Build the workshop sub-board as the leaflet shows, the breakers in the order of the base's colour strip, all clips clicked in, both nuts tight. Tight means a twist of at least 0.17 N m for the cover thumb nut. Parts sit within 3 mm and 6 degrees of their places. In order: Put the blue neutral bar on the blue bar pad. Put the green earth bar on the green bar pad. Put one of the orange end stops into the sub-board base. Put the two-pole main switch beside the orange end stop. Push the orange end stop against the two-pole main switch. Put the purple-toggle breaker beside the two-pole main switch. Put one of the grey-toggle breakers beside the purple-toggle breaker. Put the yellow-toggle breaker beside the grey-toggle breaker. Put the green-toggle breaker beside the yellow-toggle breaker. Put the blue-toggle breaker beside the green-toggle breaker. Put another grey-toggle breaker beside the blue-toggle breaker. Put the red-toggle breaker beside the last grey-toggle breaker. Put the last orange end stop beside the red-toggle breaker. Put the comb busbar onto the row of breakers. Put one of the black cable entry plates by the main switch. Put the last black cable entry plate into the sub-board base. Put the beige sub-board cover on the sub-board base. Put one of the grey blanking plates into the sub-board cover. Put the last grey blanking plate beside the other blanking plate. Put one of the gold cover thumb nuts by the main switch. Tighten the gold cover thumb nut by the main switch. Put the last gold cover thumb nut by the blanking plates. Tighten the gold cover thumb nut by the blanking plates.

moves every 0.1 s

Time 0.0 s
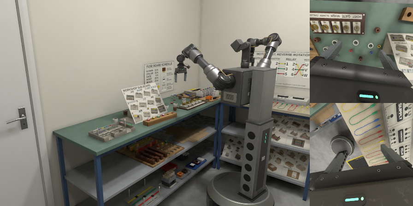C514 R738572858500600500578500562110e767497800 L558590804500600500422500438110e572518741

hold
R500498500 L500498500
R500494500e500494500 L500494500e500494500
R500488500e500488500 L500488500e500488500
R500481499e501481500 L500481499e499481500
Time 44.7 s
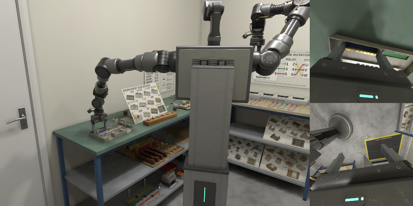C514 R658526630499600500563500578110e692454578 L400653643499600501564500577089e422536609

hold
hold
hold
L500510500
L501506500
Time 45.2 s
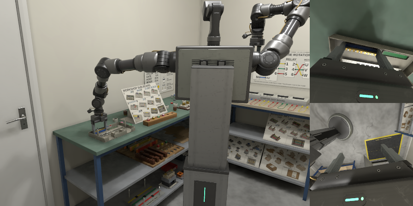C514 R657526630500600500563500578110e692454578 L400653643499600501564500577089e422536609

L500502500
L500499500
L500498500
hold
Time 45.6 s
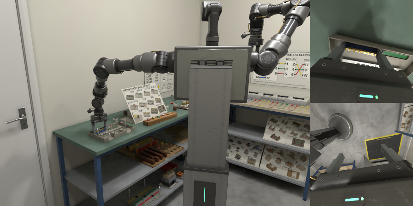C514 R656526631500600500563500578110e692454578 L399653643499600500564500577089e422535607

hold
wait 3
L501497499
L501496499
hold
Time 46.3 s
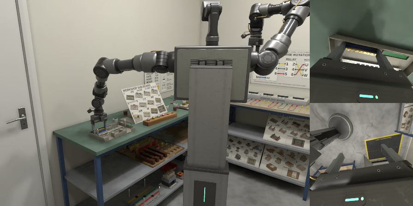C514 R656526631500600500563500578110e692454578 L399653643499600500564501577089e422535607

hold
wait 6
L502496500
L502495500
hold
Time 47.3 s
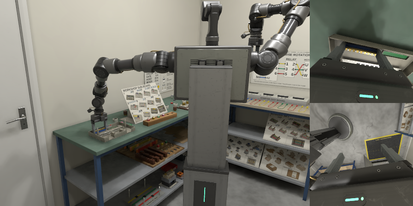C514 R656526631500600500563500578110e692454578 L399652643498600500564501577089e422535607

L501496499
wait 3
L501498500
L501499500
L501500499
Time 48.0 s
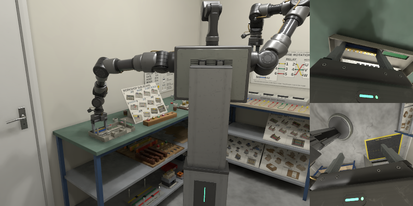C514 R656526631500600500563500578110e692454578 L399652643499600500564501577089e421534607

L501500499500500499514
hold
hold
hold
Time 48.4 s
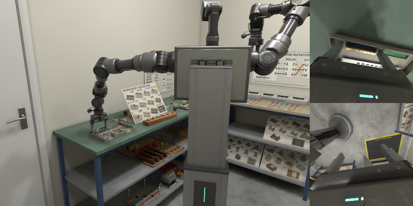C514 R656526631500600500563500578110e692454578 L400652643499600500564500577103e422535607

L501499500
L500493500
L500483500
L500469500
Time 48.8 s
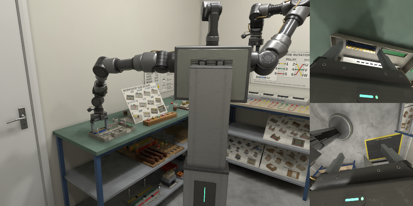C514 R656526631500600500563500578110e692454578 L400649643500600500564500577103e421533605

L500457500
L501448500
L504447501499502500507
L519458506499509500500e497494483
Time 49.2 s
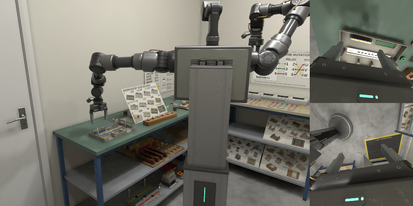C514 R656526631500600500563500578110e692454578 L400631643499600500564500576103e418526595

L536474513499516500500
L549489518500521500500
L553496519500523500500
L555499519500524500500
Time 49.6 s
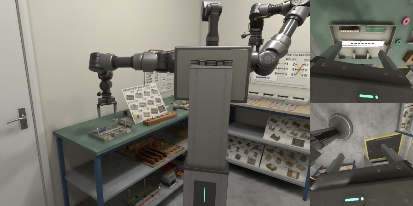C514 R656526631500600500563500578110e692454578 L417624649499600500582501558110e417526595

L555500519499524499500
L555500519500523499500
L554500519500523499500
L554500519500523500500
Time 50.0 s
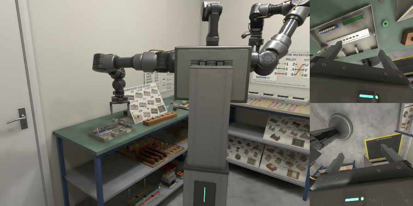C514 R656526631500600500563500578110e692454578 L435624655499600500594500533110e420528605

L555500519500524500500
L554500519500523500500e517505539
L554500519500523499500e520503540
L554500520500523499500
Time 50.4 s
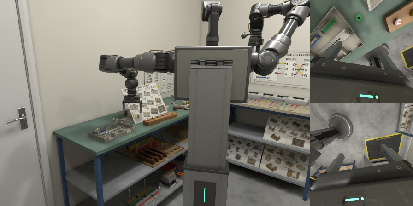C514 R656526631500600500563500578110e692454578 L460624664499600501600501497110e427530620

L553500518500523500500
L547500516500521500500
L541499514500518500500
L529500510500513500500
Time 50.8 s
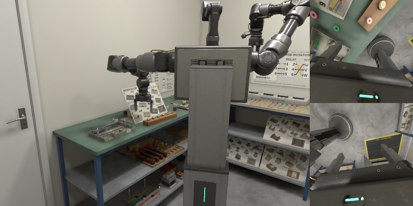C514 R657526631500600500563500578110e692454578 L478624670500600501595501469110e436532634

L518500506500508500500
L508500502
hold
L500500500500500499500
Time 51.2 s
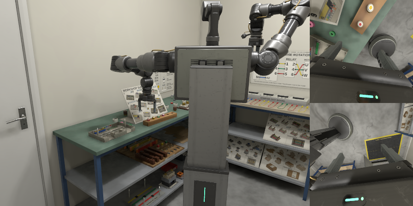C514 R656526631500600500563500578110e692454578 L483624672499600500592501462110e440532638

hold
hold
hold
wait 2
L499501500
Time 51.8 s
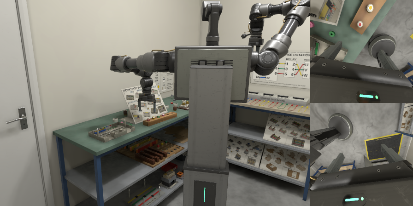C514 R656526631500600500563500578110e692454578 L483624672500600500592500462110e439533637

hold
hold
hold
hold
B502500499
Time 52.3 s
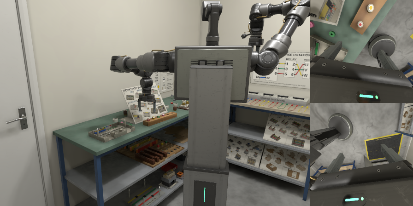C514 R656526631500600500563500578110e692454578 L483624672500600500592500462110e439533637

B507500498
B513500496
L501501502 B518500494
B523500491
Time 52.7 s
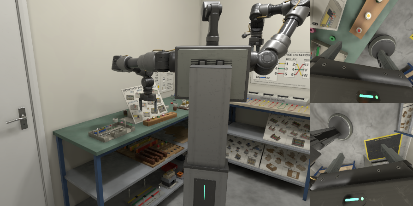C514 R659526635500600500564500577110e693454581 L486624679500600501592500461110e441533643

B528500490
B533500488
B537499487
B542499485
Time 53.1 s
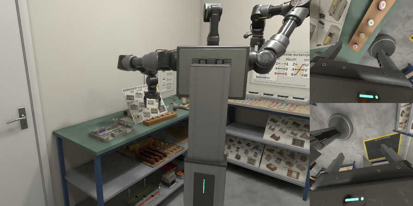C514 R665526645500600500567500575110e697454590 L495624695500600501590500457110e448533660

B547499484
B551499484
B555499482
B559499481
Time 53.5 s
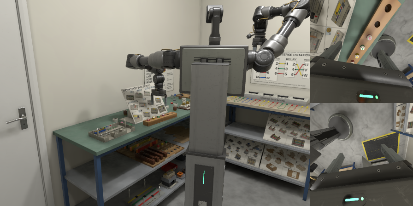C514 R676526661500600500570500571110e705454603 L508624720500600500588500453110e459533686

B562499479
L501500500 B565499477
B568499477
B571498476
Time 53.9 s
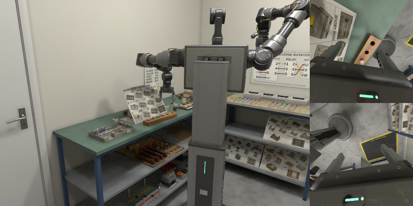C514 R690526681500600500575500567110e715454621 L526624750500600500585500447110e475533718

L501500501 B572498475
R501500500 B575498474
R501500499 B576498476
B577498474
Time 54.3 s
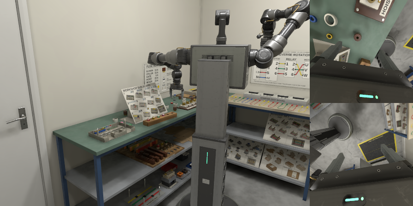C514 R708526701500600500579500561110e728454639 L550624783500600500581500441110e496533755

B578498474
B578498474
B579498474
B579498473
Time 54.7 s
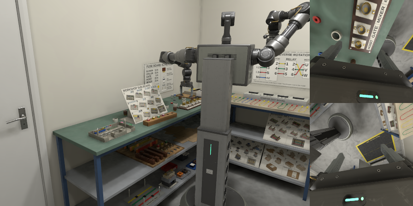C514 R729526721500600500584500555110e744454658 L577624815500600500576500435110e521533791

B578498474
B578498474
B577498474
B574498475
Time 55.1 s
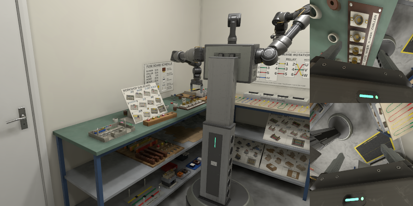C514 R750526740500600500588500548110e760454675 L606624844500600500571500429110e549533825

B572498476
B570498477
B567498478
B564498479
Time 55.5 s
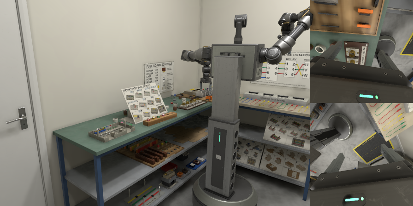C514 R768526753500600500591500542110e777454689 L631624866500600500566500425110e576533854

B561499480
B557499482
B553499483
B549499482
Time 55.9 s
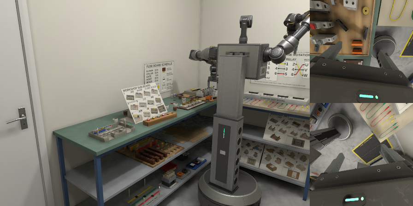C514 R788526766500600500593500537110e791454701 L658624887500600500561500421110e600533876

B545499485
L499499499 B540499487
B536499489
R498499499 B532499490
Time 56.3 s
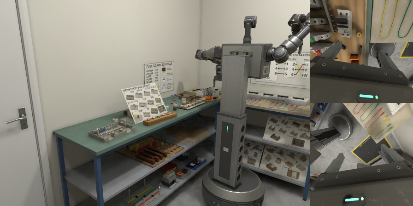C514 R801526772500600500594500533110e801454708 L676624899500600500558500419110e618533891

B526499492
B520500494
B516500496
B510500497
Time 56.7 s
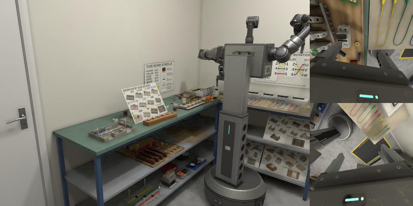C514 R807526777500600500595501532110e807454713 L684624905500600500557500418110e627533899

B505500497
hold
hold
hold
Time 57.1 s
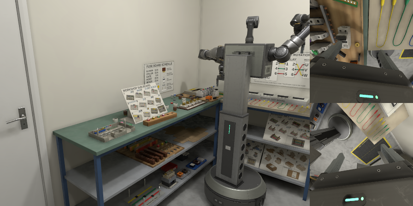C514 R807526777500600500595500531110e808454713 L684624905500600500557500418110e628533900

hold
hold
hold
hold
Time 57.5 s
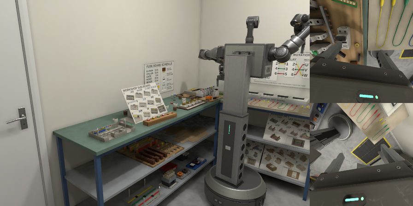C514 R807526776500600500595500531110e808454713 L685624905500600500557500418110e629533900

hold
L502500508
L505500518
L510500533
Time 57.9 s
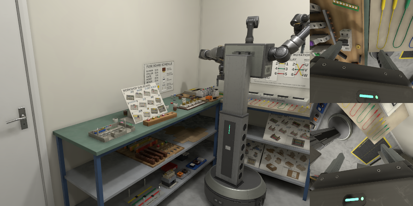C514 R807526776500600500595500531110e808454713 L686624910500600500557500418110e630533900

L514500544500501500500
L516500550
L516499551
L515499548
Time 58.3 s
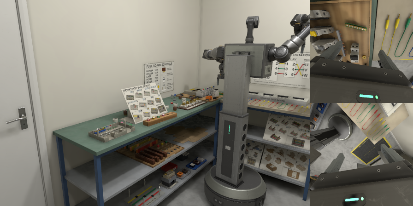C514 R807526776500600500595500531110e808454713 L692624929500600499556499417110e640533902

L513499543501501500500
L509499531
L506499520
L502500510
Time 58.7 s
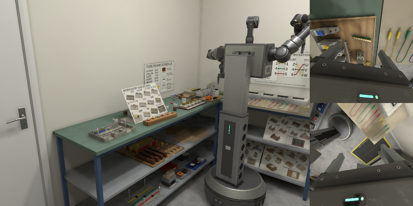C514 R807526776500600500595500531110e808454713 L695624940500600500555500417110e652533903

hold
hold
hold
hold
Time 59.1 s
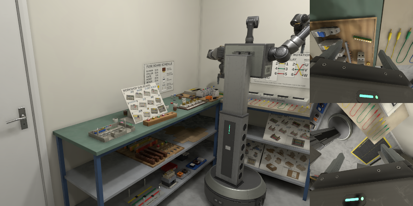C514 R807526776500600500595500531110e808454713 L695624941500600500555500417110e653533903

L500500499500493500460
L500500499500485500460
L499500498499474500460e501497501
L499500498500465500460
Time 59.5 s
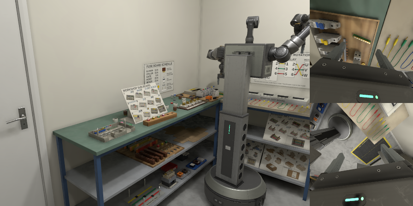C514 R807526776500600500595500531110e808454713 L695624941500600500574499433084e652533903

L500499498500460500460
L499500498500458500460e499498501
L499500498500458500460
L499500497500457500472
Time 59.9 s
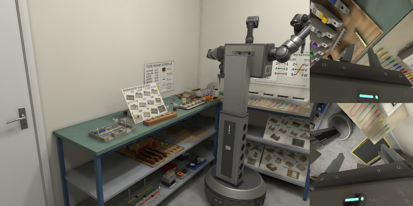C514 R807526776500600500595500531110e808454713 L695624940500600500599500483034e652533903

L499500497500457500500e497499500
L499500497500458500500
L499499498500461500500
L500500498500465500500e499501500
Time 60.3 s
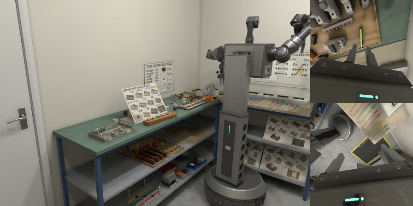C514 R807526776500600500595500531110e808454713 L694624939500600500595500532028e650533903

L499500499500473500500
L500500499500483500500
L500500499499492500500
hold
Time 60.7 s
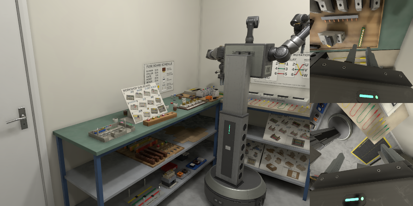C514 R807526776500600500595500531110e808454713 L694624938500600500582500557028e650533903

hold
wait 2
L500505500
L501513499
L501526498500499500500
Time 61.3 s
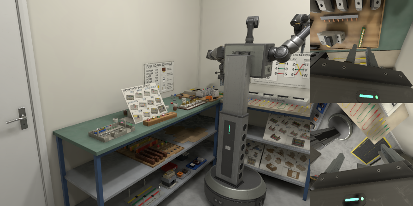C514 R807526776500600500595500531110e808454713 L694627938500600499583500557028e651535903

L501535499e509516498
L500538500
L500534500
L500524500501500500500
